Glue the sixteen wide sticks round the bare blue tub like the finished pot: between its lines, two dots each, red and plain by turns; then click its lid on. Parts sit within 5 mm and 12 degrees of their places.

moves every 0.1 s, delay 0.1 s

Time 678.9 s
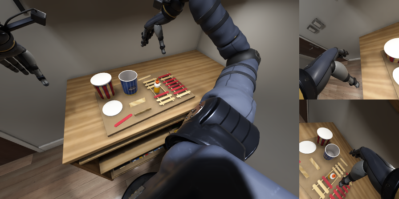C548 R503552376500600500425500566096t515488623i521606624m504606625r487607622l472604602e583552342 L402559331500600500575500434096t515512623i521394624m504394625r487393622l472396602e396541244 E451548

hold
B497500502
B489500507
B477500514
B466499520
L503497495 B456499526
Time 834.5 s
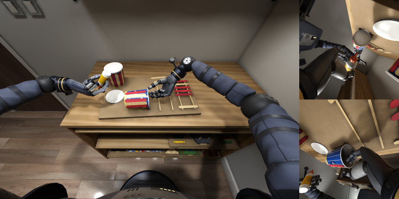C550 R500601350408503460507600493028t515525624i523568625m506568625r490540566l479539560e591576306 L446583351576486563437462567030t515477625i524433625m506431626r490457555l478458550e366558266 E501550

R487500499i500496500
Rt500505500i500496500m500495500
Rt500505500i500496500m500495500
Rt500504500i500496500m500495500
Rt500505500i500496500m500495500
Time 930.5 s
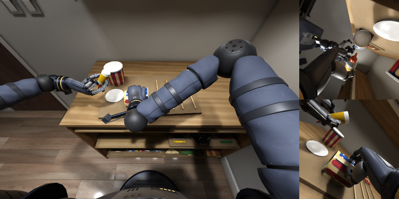C550 R482602341502584554484447583005t518532607i518560609m507545562r490542556l478541551e553538317 L446582350577485563437462568030t515477625i524433625m506431626r490457555l478458550e366553267 E501550

R500503501
hold
R500501500
hold
hold
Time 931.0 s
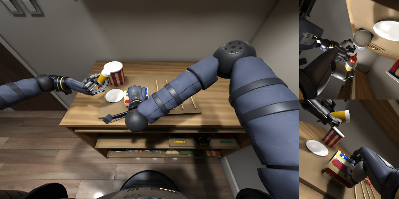C550 R483603342502584555484446583005t518532607i518560609m507545562r490542556l478541551e553538317 L446582350577485563437462568030t515477625i524433625m506431626r490457555l478458550e366553267 E501550

hold
Rt500503498i501495497
Rt500501499i500498499
Rt500499500i500501500
Rt500497500i500502500
Rt500496501i500504500
Rt500497500i499504500
Rt500499500
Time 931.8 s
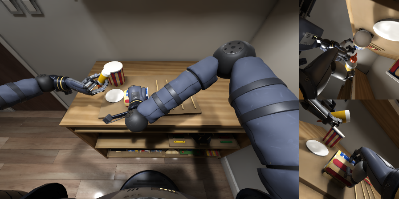C550 R482604342502584555484446583010t518529607i518563609m507545562r490542556l478541551e553539317 L446582350577485563437462568030t515477625i524433625m506431626r490457555l478458550e366553267 E501550

Ri500502500m500499505r500498503l500499503
Rm500498507r500498506
R500497498i500500499m500498507r500498506l501497504
R501494496i500500499m500500506r500500503l501499505
R505488493498500500500r500500502
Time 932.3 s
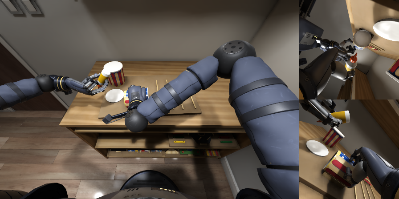C550 R482603341502584555484446583010t518528607i518565608m507542570r490540562l479539555e553538317 L446582350577485563437462568030t515477625i524433625m506431626r490457555l478458550e366553267 E501550

R511482493495500500500m499501503r500500502
R525484499490500501500r500500502l500500502e537483495
R538489506486500501500t500501500r500500503e554484491
R545494512484501501500t500503499i500497499r500500501l501500500e561487486
R546498517485501501500t500502500i500498500r500500501l501500500e560491482
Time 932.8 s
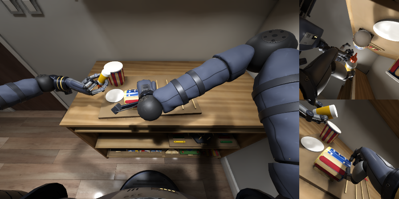C550 R495596340501592540484461591010t518529607i518565608m506543574r490540565l479539560e569532315 L446582350577485563437462568030t515477625i524433625m506431626r490457555l478458550e366553267 E501550

R543503523488500501500t500502499i500498499e554498481
R540508527491500500500t500504498i500496498m500500497r500500498l500500498e544504483
R539512530493500500500t500499500i500499500m500500501r500500501l499500500e536507484
R539513531494500500500t500501500i500497500m500500499r500500499l500500499e530507485
R539512531494500501500t500498501i500501501m500500502r500500501l500500501e527507485
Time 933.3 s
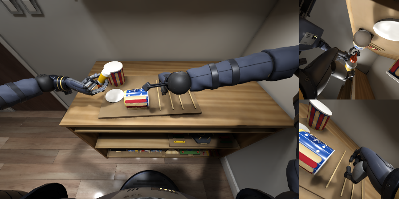C550 R518600354500598521485479597006t518532606i518562607m506543573r490540565l478539559e595531305 L446582350577485563437462568030t515477625i524433625m506431626r490457555l478458550e366553267 E501550

R538512530494501501500e520506488
R538513530495501500500
R538512531495500500500
R538512531494500500500
R538514530494500500500
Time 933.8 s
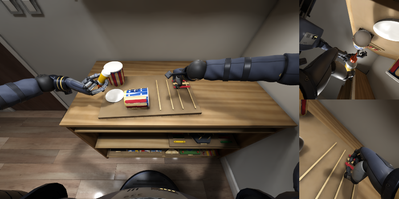C550 R539607370500599510485490598007t518531606i518563608m506543574r490540566l479539559e606535299 L446582350577485563437462568030t515477625i524433625m506431626r490457555l478458550e366553267 E501550

R534519527495500500500e501507501
R528524523496500500500e497508504
R516525513
R506522505
R501513500
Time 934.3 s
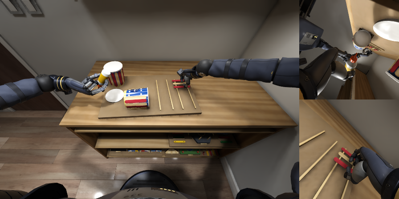C550 R553619381499600502485498599007t518531606i518563608m506543574r490540566l479539559e607540300 L446582350577485563437462568030t515477625i524433625m506431626r490457555l478458550e366553267 E501550

hold
hold
hold
hold
R500505500500501500500
R499509500
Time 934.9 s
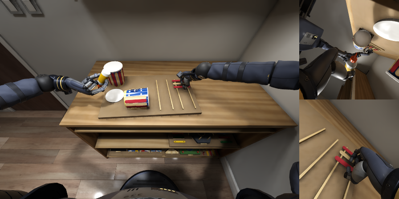C550 R553621381500600503485497599007t518531606i518563608m506543574r490540566l479539559e606542300 L446582350577485563437462568030t515477625i524433625m506431626r490457555l478458550e366553267 E501550

R499509500
R500505500
hold
hold
Rt500504500i500496500
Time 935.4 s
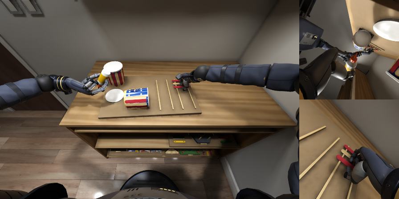C550 R553624381500600503486497599007t518531606i518563608m506543574r490540566l479539559e606544301 L446582350577485563437462568030t515477625i524433625m506431626r490457555l478458550e366553267 E501550

Rt500505500i500495500
hold
Rt500499499i500499499
Rt500501498i501497498m500501499r500500499l500500499
Rt500503497i501495497m500500497r500500497l501500497
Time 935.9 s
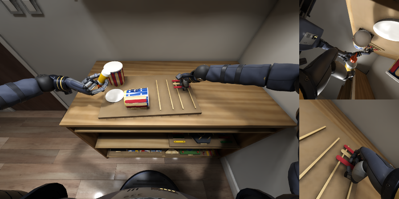C550 R553624381500600503486497599004t518533606i518561608m506543574r490540566l479539559e606544301 L446582350577485563437462568030t515477625i524433625m506431626r490457555l478458550e366553267 E501550

R500498500m500500497
R499488499t501504498m500500497r500500497l501501497
R496476497m500500497r500500497
R488468488m500500497r500500497l500500498e502480495
R478466479501500499500m500500497r500500497l500500498
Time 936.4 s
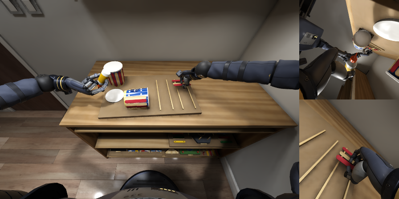C550 R552619381500600503486497599004t518533606i518561608m506543569r490540561l479540555e607541300 L446582350577485563437462568030t515477625i524433625m506431626r490457555l478458550e366553267 E501550

R472467474502501499500
R471469473m500500497r500501497l500501498
R471469473501500499500
R470471473501500499500e490479501
R466474473501501499500t499504498i501495498m500501498r499501499l500501499e485479504
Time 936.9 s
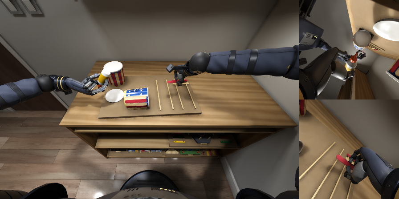C550 R538601368501600506487495599004t518533606i518561608m506543565r490541557l479541552e606531298 L446582350577485563437462568030t515477625i524433625m506431626r490457555l478458550e366553267 E501550

R463479473502501499500e479482508
R459487475502501499500e473486512
R456494477502501499500m500501499r500502499e466489516
R454499478502501498500e460492518
R453501479503501498500e456494518
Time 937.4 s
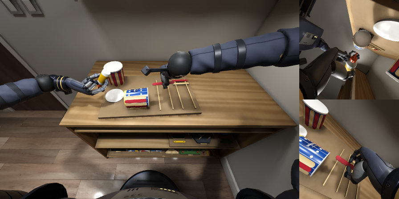C550 R514592353503599510489490599005t517533606i518561608m506545563r490542556l478542551e593522303 L446582350577485563437462568030t515477625i524433625m506431626r490457555l478458550e366553267 E501550

R453503482503501499500e453497516
R452504485503501499500e450499514
R452507490503501499500e448502512
R454509494502501499500
R469514498502500499500
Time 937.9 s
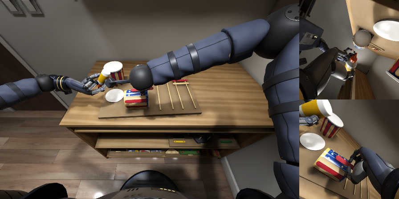C550 R489594345506599516491485598005t517533606i518561608m506545562r490543556l478542551e567521311 L446582350577485563437462568030t515477625i524433625m506431626r490457555l478458550e366553267 E501550

R485516500
R496511501
hold
hold
hold
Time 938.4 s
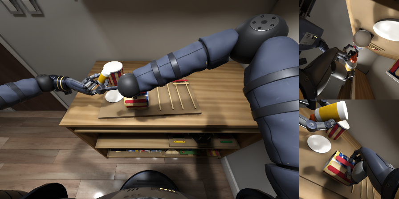C550 R482599345507598517490484598005t517533606i518561608m506545562r490543556l478542551e556525314 L446582350577485563437462568030t515477625i524433625m506431626r490457555l478458550e366553267 E501550

hold
hold
hold
R500503500501501501500
R500505500502501502500
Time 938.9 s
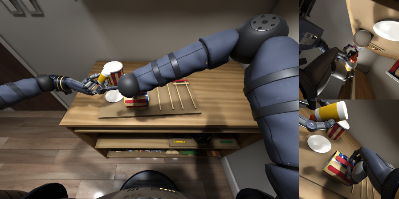C550 R482599345507598517491483598005t517533606i518561608m506545562r490543556l478542551e556525314 L446582350577485563437462568030t515477625i524433625m506431626r490457555l478458550e366553267 E501550

R501506500502500501500
R501504501
hold
R500501500
hold
hold
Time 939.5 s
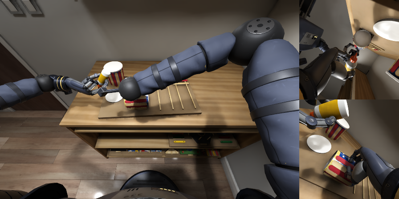C550 R482602345506598519491481598005t517533606i518561608m506545562r490543556l478542551e556527314 L446582350577485563437462568030t515477625i524433625m506431626r490457555l478458550e366553267 E501550

hold
Rt501503499i501496498
Rt500501500i500499500
Rt500499500i500501500
Rt500497500i500502500
Rt500496500i500504500
Rt500498500
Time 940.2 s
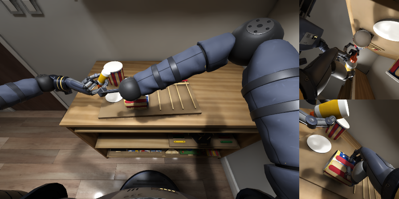C550 R482602345506598519491481598008t517531606i518562608m506545562r490543556l478542551e556527314 L446582350577485563437462568030t515477625i524433625m506431626r490457555l478458550e366553267 E501550

Rt500499500i499502500
Ri499501500
hold
R500497499
R501493498
R505485497m500499504r500499502l500499501e507488496
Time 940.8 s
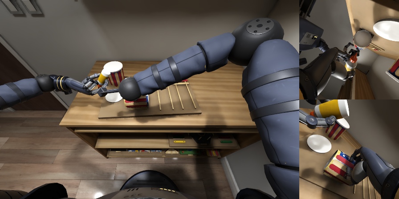C550 R482601345506598519491481598011t518529606i518565608m506545562r490543556l478542551e556526314 L446582350577485563437462568030t515477625i524433625m506431626r490457555l478458550e366553267 E501550

R512480498499500500500t500501500m500498512r500497510l501497508e514484494
R528484501496499501500t500502499i500498499m500499510r500498509e534490494
R542491505494498502500t500502500i500498500m500500507r500499507e551495492
R549498511494498502500i500498500m500500501r500500502e554499489
R548502517496498502500t500504499i500496499m500500497r500500498l500501498e549505488
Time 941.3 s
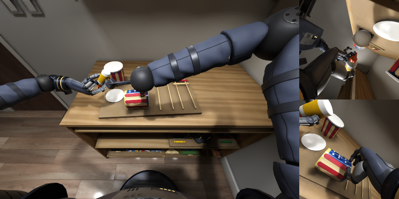C550 R493594345504599514490486599008t518531606i518564607m506543573r490540565l479539559e571521311 L446582351577485563437462568030t515477625i524433625m506431626r490457555l478458550e367553267 E501550

R543507524497499501500t500500501i500500501m500500501r500500501l500500501e542509489
R539511529497499500500t500499501i500501501r500500501l500500501e533511491
R537513531e528512492
R537513532499500501500t500499500e524513492
R537514532498500501500e520513493
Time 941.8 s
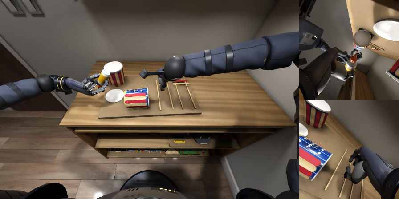C550 R516599358502600508488492599007t518531607i518563608m506543574r490540566l479539560e592526306 L446582350577485563437462568030t515477625i524433625m506431626r490457555l478458550e366553267 E501550

R537513531e518512493
R537513531499499500500i500500499e515510494
R537513532499499501500
R537513532498500501500
R536515531
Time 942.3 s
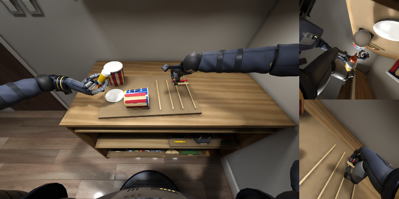C550 R537606376500600505487495599007t518531606i518563608m506543575r490540566l479539560e601532302 L446582350577485563437462568030t515477625i524433625m506431626r490457555l478458550e366553267 E501550

R533519528499499500500
R527524523
R516525514500500500500e497513504
R506522505e496509504
R500513500
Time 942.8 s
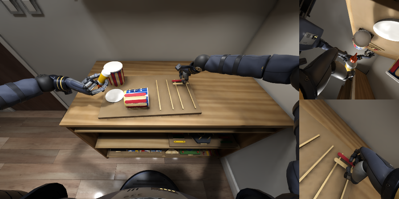C550 R552617389500600502486498599008t518531606i518563607m506543575r490540566l479539560e601541303 L446582350577485563437462568030t515477625i524433625m506431626r490457555l478458550e366553267 E501550

R500504499
hold
hold
hold
R501505501
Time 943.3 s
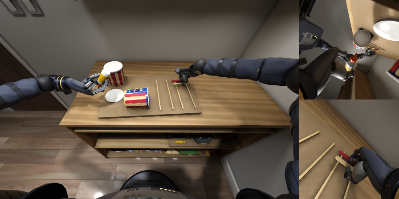C550 R552621389500600503486497599008t518531606i518563607m506543575r490540566l479539560e601542304 L446582350577485563437462568030t515477625i524433625m506431626r490457555l478458550e366553267 E501550

R501510502500499500500
R501509501
R500505500
hold
hold
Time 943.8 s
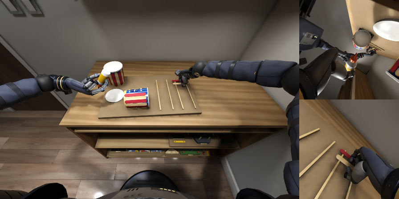C550 R553624389500600503485497599008t518531606i518563607m506543575r490540566l479539560e601544304 L446582350577485563437462568030t515477625i524433625m506431626r490457555l478458550e366553267 E501550

hold
Rt500505500i500495500
hold
Ri501495500
Rt500499499i500499499m500500499
Rt501502498i501496498m500500498r500500498l500500498
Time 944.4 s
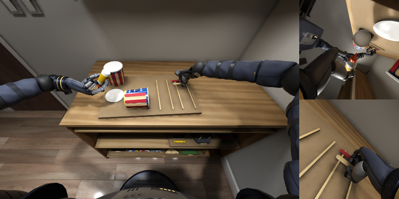C550 R553624389500600503485497599004t517533607i518561609m506543575r490540566l479539560e601544305 L446582350577485563437462568030t515477625i524433625m506431626r490457555l478458550e366553267 E501550

Rt501504497i501496497m500500497r500500497l501500497
R500493499m500500497r500500497
R499481498t500505498i501495498m500500497r500500497l501501497
R492471492m500500497r500500497
R482467482499501500500i500495498m500500497r500500497l500500498e502477495
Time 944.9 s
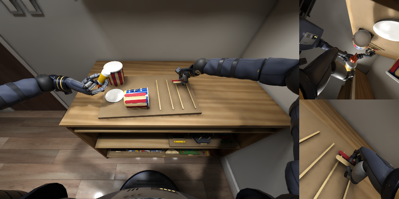C550 R552620389500600503485497599004t518533606i519560608m506543571r490540563l479539556e601543304 L446582350577485563437462568030t515477625i524433625m506431626r490457555l478458550e366553267 E501550

R475466475498501499500m500500497r500500497l500500498e498473496
R471468472497500499500
R470470471497500499500m500500497r500501497l500501498
R471470471498501499500
R470472471498501499500
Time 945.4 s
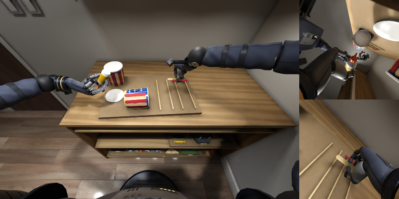C550 R538601375501600500486501599004t518533607i518560608m506543565r490541558l479540552e601531301 L446582350577485563437462568030t515477625i524433625m506431626r490457555l478458550e366553267 E501550

R466476471497500499500m500501498r499501499l500501499e484479502
R461483472496500498500
R457490474496501498500
R455496477496501498500m500501499r500502499
R454500478496501498500e462491513
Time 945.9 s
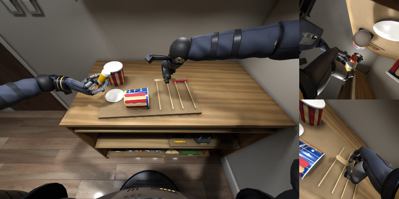C550 R517592359504600494488506599005t518533607i518560608m506544563r490542557l478541551e591521304 L446582350577485563437462568030t515477625i524433625m506431626r490457555l478458550e366553267 E501550

R453502480496501498500e458492512
R452503483496501498500e455497512
R451505489496501498500e453504512
R451507495496501498500e451507510
R460511497497501499500e459509507
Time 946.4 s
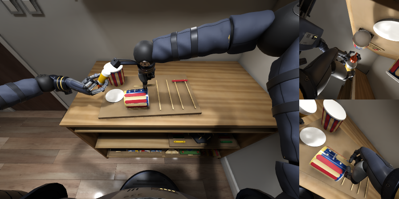C550 R491594350508599487491514599005t518533607i518560608m506545563r490543556l478542551e568519311 L446582351577485563437462568030t515477625i524433625m506431626r490457555l478458550e366553267 E501550

R476516497e475510505
R491514498
R499506499500500500500
hold
R500500500
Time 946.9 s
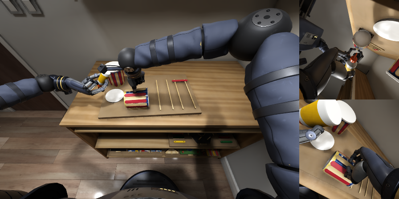C550 R482599349509598484491517598005t518533607i518560608m506545563r490543556l478542551e555523313 L446582350577485563437462568030t515477625i524433625m506431626r490457555l478458550e366553267 E501550

hold
hold
hold
R501501500500497501500
R500503500501495502500
R500504499501496501500
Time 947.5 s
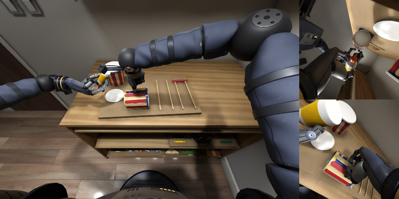C550 R482599350509598484490516598005t518533607i518560608m506545563r490543556l478542551e556523313 L446582350577485563437462568030t515477625i524433625m506431626r490457555l478458550e366553267 E501550

R501504499
R501503500
R501503499
hold
hold
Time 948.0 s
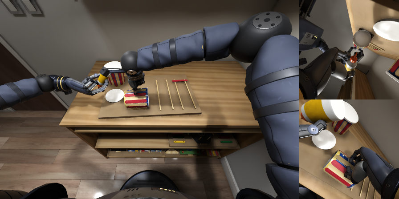C550 R482601349509599486486515598005t518533607i518560608m506545563r490543556l478542551e557524313 L446582350577485563437462568030t515477625i524433625m506431626r490457555l478458550e366553267 E501550

R500501500
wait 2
Rt500504498i501497498
Rt500501499i500499499
Rt500499500i500501500
Rt500497500i500502500
Rt500495502i499504500
Rt500497500m500499503r500499502l500499502
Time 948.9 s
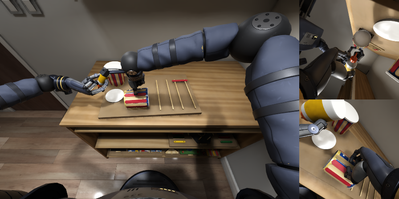C550 R482602349509599486486516598007t518531606i518561607m506545563r490543556l478542551e557524313 L446582350577485563437462568030t515477625i524433625m506431626r490457555l478458550e366553267 E501550

hold
R501500500i500501500m500499503
Rm500499505r500500502l500500503
R500497500m500500506r500497504
R500493500m500500506r500497504l500500503
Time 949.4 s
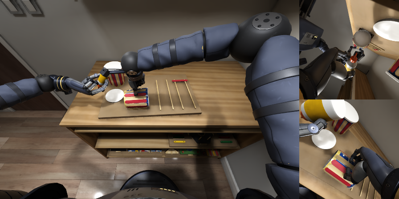C550 R482602349509599486486515598011t518528606i518565608m506544567r490542558l478541554e557524313 L446582350577485563437462568030t515477625i524433625m506431626r490457555l478458550e366553267 E501550

R504485502501501502500m500500504r500498504
R512480503502501504500r500500502l500500502
R529483503503503508500r500500502e539491493
R545491502505504512500m500500501l501500501e558493488
R552494501506505514500r500501502l501499502
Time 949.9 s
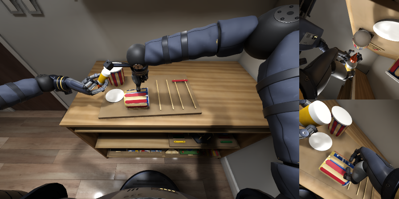C550 R486595350504599488487513598011t518528606i518565608m506543573r490539564l478540557e566521311 L446582350577485563437462568030t515477625i524433625m506431626r490457555l478458550e367553267 E501550

R550495499506505514500l501499501
R539496499504504510500
R526498500503502507500l500499501
R513499500
R504500500500501501500
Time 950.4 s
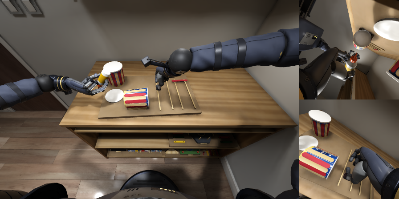C550 R510592351480598499494500600011t518528606i518565608m506543574r490540566l479539559e595524303 L446582350577485563437462568030t515477625i524433625m506431626r490457555l478458550e366553267 E501550

hold
hold
hold
Rt500498504i500503505m500500504
Rt500487514i498516515m499505523
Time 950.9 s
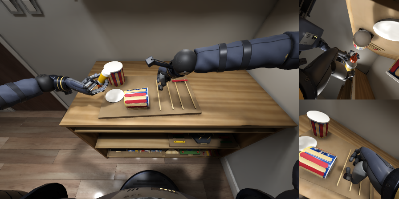C550 R511592351479598499494500600011t518528606i518565608m506543574r490540566l478539560e597524302 L446582350577485563437462568030t515477625i524433625m506431626r490457555l478458550e366553267 E501550

Rt500473518i501531517m498528544
Rt499469512i504533509m499552543
Rt499474502i507518501m500554524
Rt498486498i506508498m502535505
Ri503503499m502515499
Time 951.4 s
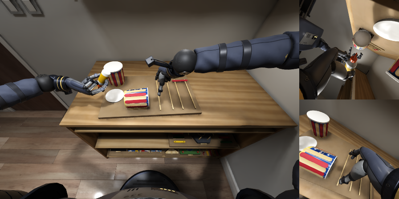C550 R511592351479598499494500600088t517494625i521603625m505591626r490540566l478539560e597524302 L446582350577485563437462568030t515477625i524433625m506431626r490457555l478458550e366553267 E501550

hold
hold
R501500501495503502500t499507501i500498500m500496500e499498500
R501500502489506505500t500511501i500489500m500487500
R502501502484509507500t500514501m500487501
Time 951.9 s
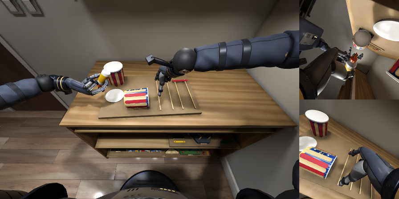C550 R511592351477597494497505600094t515493624i523600626m506603625r490540566l478539560e597524302 L446582350577485563437462568030t515477625i524433625m506431626r490457555l478458550e366553267 E501550

R503502502480511508500t500512500i500493499m500487500
R503502503479512508500t500511500i500491499m500488500
R502501503479512508500t500513500i500489500m500488500
R502502502479512509500t500512500i500489500m500488500
R502503501478512509500t500510500i500488500m500488500e499512504
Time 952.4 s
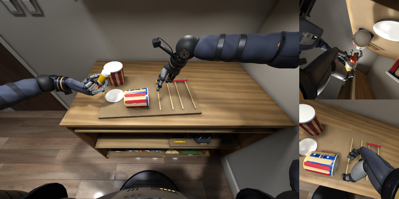C550 R511593351459585467514542589054t515513625i523583625m506581625r490540566l478539560e597528304 L446582350577485563437462568030t515477625i524433625m506431626r490457555l478458550e366553267 E501550

R503503501478512508500t500509500i500488500m500489500
R502502502479511508500t500507500i500495500m500495500
R502503501479512509500t500503500i500495500m500497500
R502503501479512509500t500500499i500499500
R503503501479512509500t500504499i500496499m500496499r500500499l501501499
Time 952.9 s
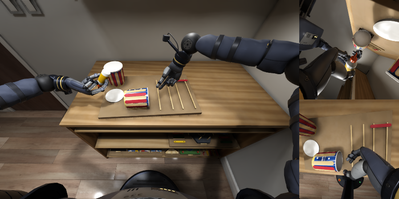C550 R512593351437558449522577560031t515524625i523570626m506569625r490540566l478539560e596536306 L446582350577485563437462568030t515477625i524433625m506431626r490457555l478458550e366553267 E501550

R502503500479512509500t500502500i500499500m500499500r500500501l501500500
R502504500479512508500t500503500i500498500m500499500r500500499l500500499e500515502
R502504500479512508500t500506499i500496499m500497499r500500497l500500498e500513501
R502504499479512509500t500499500i500501500m500501500r500500501l500500501 Le500498501
R501504499479512509500r500500502l500500501
